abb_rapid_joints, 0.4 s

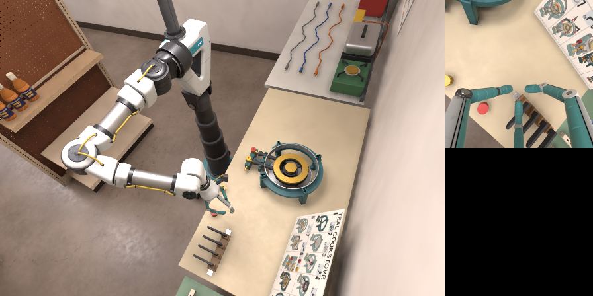R joints 77 92 -104 119 -115 47 -81, 397 -397 165, 36 5 -93, 42 -90 12, 26, tips 0 -20 199, 17 10 199, -17 10 199. Torso joints 525. Base. Camera 724 -667 1222, -41 41 -82, 83 54 -14
MoveAbsJ [76.7,92.5,-104.1,118.8,-114.6,46.7,-81.2], vmax, fine, tool0;
g_MoveTo 26.2;
Set_thumb [0.0,-19.5,199.4];
Set_index [16.6,9.6,199.1];
Set_middle [-17.3,9.6,199.1];
Set_torso [524.6];
Set_base [0.0,0.0,0.0];

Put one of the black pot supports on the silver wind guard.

MoveAbsJ [75.4,97.6,-107.1,108.6,-102.4,39.5,-83.3], vmax, fine, tool0;
g_MoveTo 26.3;
Set_thumb [0.0,-19.8,199.3];
Set_index [16.7,9.6,199.0];
Set_middle [-17.2,9.6,199.2];
Set_torso [521.8];
Set_base [0.1,-0.1,0.0];
